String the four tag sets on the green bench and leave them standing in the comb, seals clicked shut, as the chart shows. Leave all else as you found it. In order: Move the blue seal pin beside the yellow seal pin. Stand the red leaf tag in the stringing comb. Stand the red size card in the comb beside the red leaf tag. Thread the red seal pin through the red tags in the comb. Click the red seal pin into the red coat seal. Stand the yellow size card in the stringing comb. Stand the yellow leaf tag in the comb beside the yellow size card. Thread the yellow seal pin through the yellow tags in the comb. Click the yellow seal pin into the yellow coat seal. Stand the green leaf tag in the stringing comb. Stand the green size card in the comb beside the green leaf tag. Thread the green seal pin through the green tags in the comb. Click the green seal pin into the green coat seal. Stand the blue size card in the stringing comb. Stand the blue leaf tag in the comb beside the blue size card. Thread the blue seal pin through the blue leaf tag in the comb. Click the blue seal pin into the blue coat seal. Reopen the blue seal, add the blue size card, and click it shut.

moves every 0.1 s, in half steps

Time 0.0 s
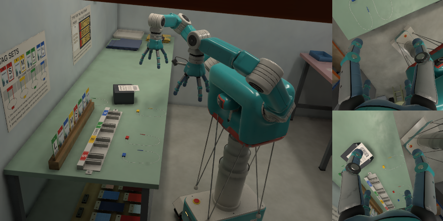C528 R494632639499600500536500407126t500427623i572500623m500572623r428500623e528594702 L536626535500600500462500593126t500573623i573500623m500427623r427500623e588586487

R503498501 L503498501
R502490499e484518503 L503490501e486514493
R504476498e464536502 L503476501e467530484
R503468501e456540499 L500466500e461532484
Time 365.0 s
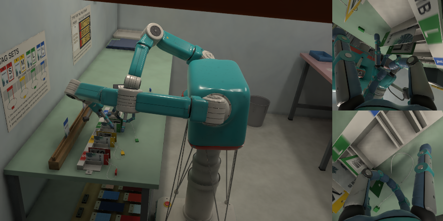C528 R463690575482598499598518505000t500495611i585500618m500506610r418500620e489596632 L451674564570564531432573502013t500513611i596500609m500487611r404500609e476629512

R502498490
R502498490
R501496491
R501496493
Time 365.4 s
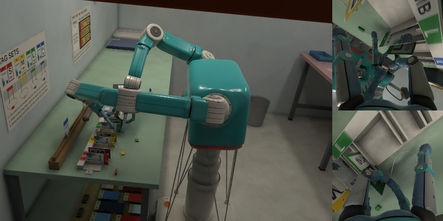C528 R463690573482598499598518505000t500495611i585500618m500506610r418500619e489596630 L451674564570564531432573502013t500513611i596500609m500487611r404500609e476629512

R504498494500504500500
R504498494498510501500
R502496495498514501500
R501496493498512501500
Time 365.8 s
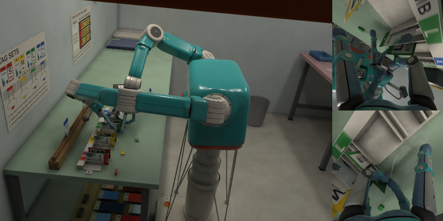C528 R463690572482598500598518499000t500495611i585500618m500506610r418500619e490596629 L451674564570564531432573502013t500513611i596500609m500487611r404500609e476629512

R501496493498506501500
R502496499500496500500
hold
hold
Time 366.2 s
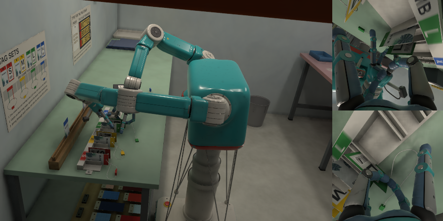C528 R464690572482598500598518498000t500495610i585500618m500506611r418500619e490596628 L451674564570564531432573502013t500513611i596500609m500487611r404500609e476629512

hold
hold
hold
hold
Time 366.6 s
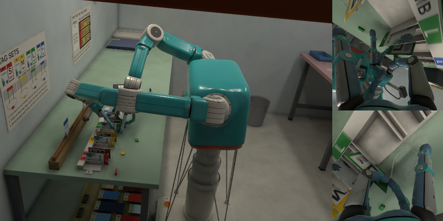C528 R464690572482598500598518498000t500495610i585500618m500506611r418500619e490596629 L451674564570564531432573502013t500513611i596500609m500487611r404500609e476629512

hold
R500496500
R500496500498504501500
R500496500498506501500
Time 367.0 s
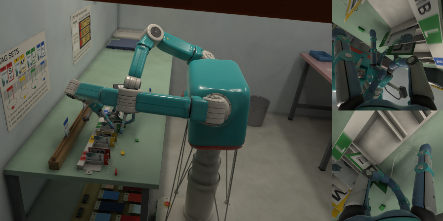C528 R463690572482598500598518498000t500496610i585500618m500506611r417500619e490596629 L451674564570564531432573502013t500513611i596500609m500487611r404500609e476629512

R502494499
R504496498500502500500
Rt500507495m500490493
R503500501t500505497i501500499m500494496r497500498
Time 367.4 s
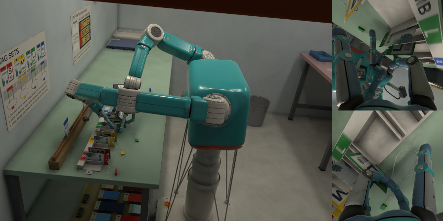C528 R463690571482598499598518495000t500496610i585500618m500502608r417500619e490596628 L451674564570564531432573502013t500513611i596500609m500487611r404500609e476629512

Rt500502499i503500498m500498499r495500497
Ri504500497r493500495
R502498499i506500496
R500498500t500503498i505500496m500497498r495500496
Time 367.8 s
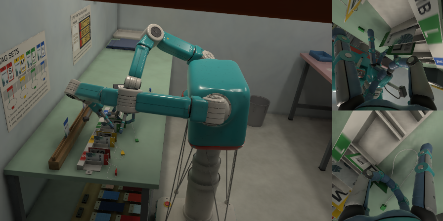C528 R464690572482598499598518495000t500496611i587500616m500503609r412500615e490596628 L451674564570564531432573502013t500513611i596500609m500487611r404500609e476629512

Ri505500496
R500496500r499500499
Ri500500499r501500501
R500494500i499500501r502500501
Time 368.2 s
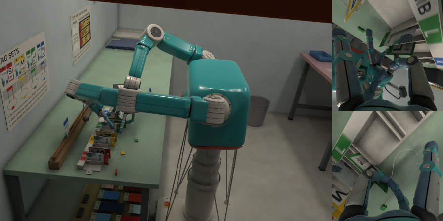C528 R463690572482598499598518495000t500496611i591500613m500503610r410500613e490596628 L451674564570564531432573502013t500513611i596500609m500487611r404500609e476629512

Ri498500502m500496498r501500501
Rr500500499
R504496498i500500499r501500500
Rt500504497i502500498r500500499
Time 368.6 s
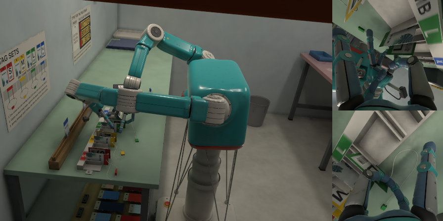C528 R463690572482598499598518495000t500496611i590500614m500503610r411500614e490596629 L451674564570564531432573502013t500513611i596500609m500487611r404500609e476629512

R504498500r500500501
R502500499
hold
R501498497r501500500
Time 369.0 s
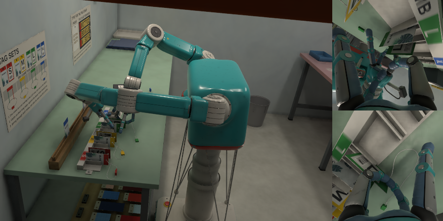C528 R463690571482598499598518495000t500496611i588500615m500503610r411500615e490596628 L451674564570564531432573502013t500513611i596500609m500487611r404500609e476629512

Rr498500498
Rr498500499
Rr499500500
Rr501500501
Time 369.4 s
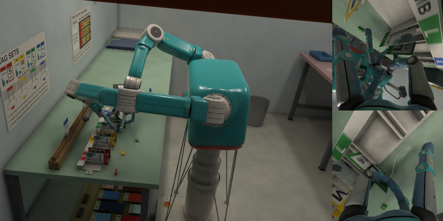C528 R463690571482598499598518495000t500496611i588500615m500503610r409500613e490596628 L451674564570564531432573502013t500513611i596500609m500487611r404500609e476629512

Rr501500500
Rr498500499
Ri502500498
Rt500501498i505500496m500499499r494500495
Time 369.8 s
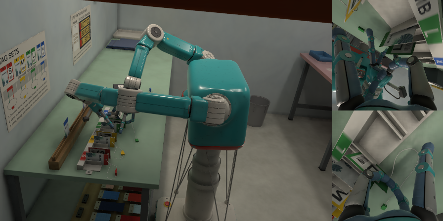C528 R463690571482598499598518495000t500496611i588500615m500503610r411500615e490596628 L451674564570564531432573502013t500513611i596500609m500487611r404500609e476629512

Rt500496499m500505500r494500495
Rt500492500m500509501r494500495
Rt500492500m500510502r494500495
Rr495500495
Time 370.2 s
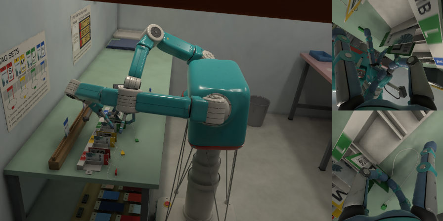C528 R463690571482598499598518495007t500489611i591500613m500509610r406500611e490596628 L451674564570564531432573502013t500513611i596500609m500487611r404500609e476629512

Ri503500497m500503501r497500497
Rm500501500
Ri504500497r497500497
hold
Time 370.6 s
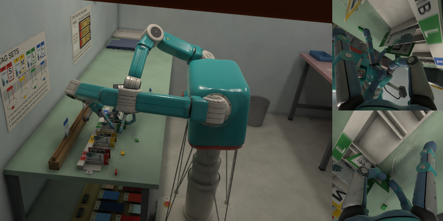C528 R463690571482598499598518495012t500487611i590500614m500513611r406500611e490596628 L451674564570564531432573502013t500513611i596500609m500487611r404500609e476629512

hold
Ri503500497
Ri503500497
Ri503500497
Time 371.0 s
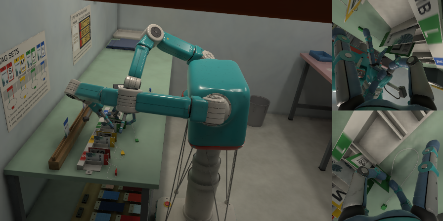C528 R463690571482598499598518495012t500487611i593500612m500513611r406500610e490596628 L451674564570564531432573502013t500513611i596500609m500487611r404500609e476629512

Ri502500498
hold
hold
Ri502500498
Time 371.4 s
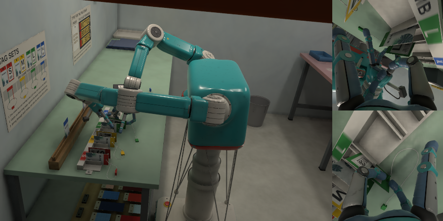C528 R463690571482598499598518495012t500487611i592500612m500513611r405500610e490596628 L451674564570564531432573502013t500513611i596500609m500487611r404500609e476629512

Ri502500498
Ri502500498
hold
hold
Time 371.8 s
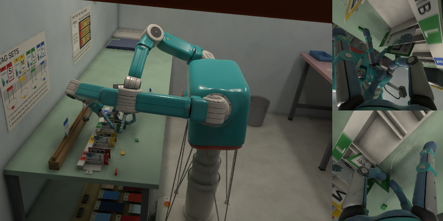C528 R463690571482598499598518495012t500487611i590500614m500513611r405500610e490596628 L451674564570564531432573502013t500513611i596500609m500487611r404500609e476629512

Ri504500497
hold
hold
Ri503500497
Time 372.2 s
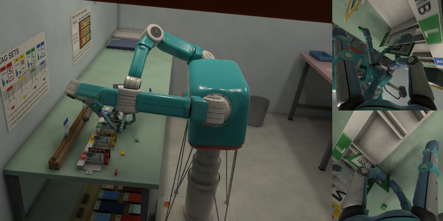C528 R463690571482598499598518495012t500487611i593500612m500513611r405500610e490596628 L451674564570564531432573502013t500513611i596500609m500487611r404500609e476629512

Ri503500497
Ri503500497
hold
Ri503500497
